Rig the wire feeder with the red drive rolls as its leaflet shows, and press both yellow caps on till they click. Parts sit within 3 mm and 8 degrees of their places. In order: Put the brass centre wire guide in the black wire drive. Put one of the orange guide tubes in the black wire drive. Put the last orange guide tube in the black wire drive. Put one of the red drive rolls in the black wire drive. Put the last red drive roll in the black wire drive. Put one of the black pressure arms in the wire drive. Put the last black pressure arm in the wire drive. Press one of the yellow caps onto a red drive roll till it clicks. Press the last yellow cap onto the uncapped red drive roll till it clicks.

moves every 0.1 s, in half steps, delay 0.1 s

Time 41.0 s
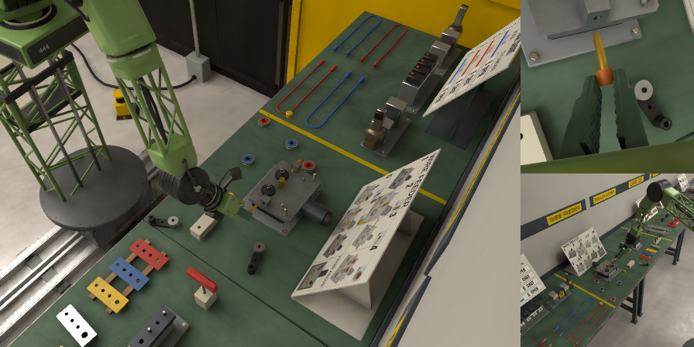C551 R496749410558580518572461443014e425597439

R511504502500494498500
R504502501500498498500
R500500502
hold
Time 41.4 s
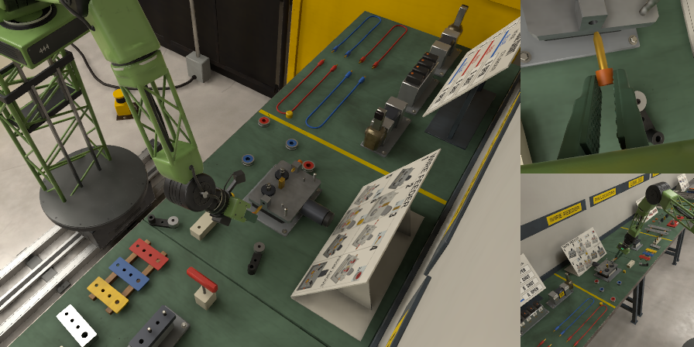C551 R498750410558579520574459446014e425599439

hold
R505498505
R510500513498498502500
R513500516
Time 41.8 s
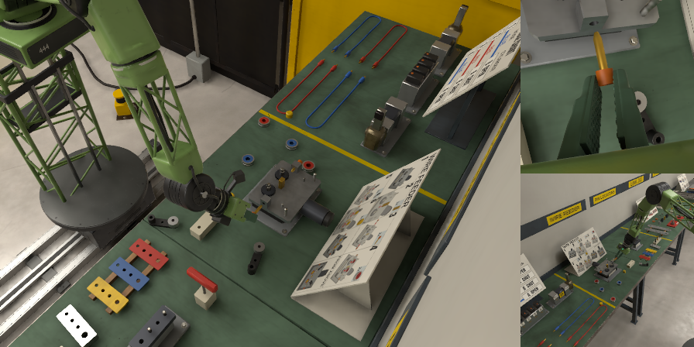C551 R499750411558579520574459446014e426598440

R513500516
R513500520
R516500524
R518500523
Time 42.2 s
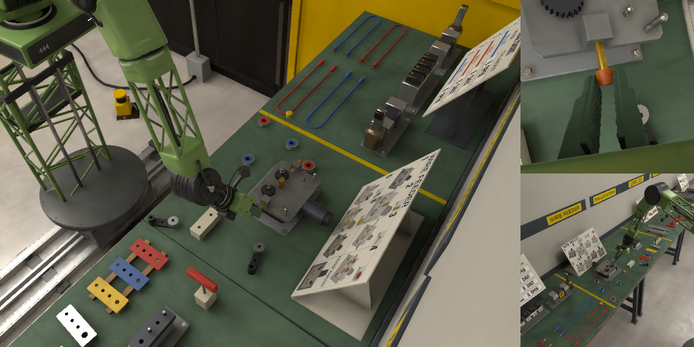C551 R502750415557579520574459447014e429598443

R516500522
R508500513
hold
hold
